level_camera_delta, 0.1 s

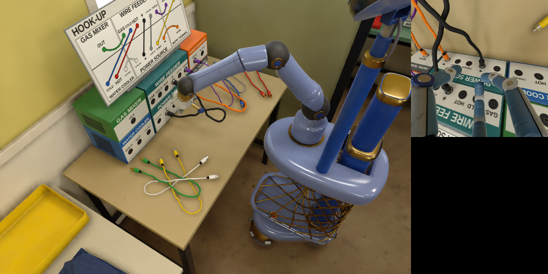R -149 908 952, -22 85 48, -88 4 -47, 28, tips 0 -44 146, 10 6 147, -10 5 147. Base. Camera 1911, -3 76 64, 100 4 0

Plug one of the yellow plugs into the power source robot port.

R484526456497508503501t500499501i499500500m500499499 B500500500
